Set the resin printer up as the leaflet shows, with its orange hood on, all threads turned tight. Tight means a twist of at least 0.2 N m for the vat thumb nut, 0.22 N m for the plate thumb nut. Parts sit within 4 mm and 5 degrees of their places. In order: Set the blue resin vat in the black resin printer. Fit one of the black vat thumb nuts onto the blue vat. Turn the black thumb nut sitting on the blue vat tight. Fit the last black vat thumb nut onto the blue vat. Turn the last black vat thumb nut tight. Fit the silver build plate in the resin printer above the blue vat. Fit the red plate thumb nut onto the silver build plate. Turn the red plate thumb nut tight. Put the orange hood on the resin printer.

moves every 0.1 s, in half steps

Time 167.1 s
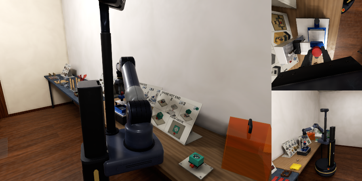C516 R467605591501600499434500425032e488531510

R500498500502616500500
R502498500502616498500
R502498500502618498500
R502498500502618498500
R502498500500616498500
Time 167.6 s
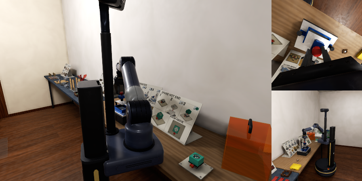C516 R467605591500600499401500515032e488531510

R502498500500616498500
R502498500500618498500
R502498500500616498500
R502498500500620498500
R502498500500618498500
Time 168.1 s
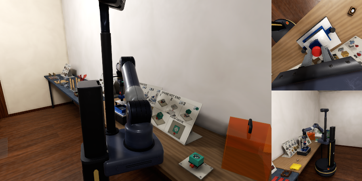C516 R467605591500600500480500598032e488531510

R504498500500618498500
R504498498500616500500
R502498498500618500500
R502498498500616500500
R502498498500590500500
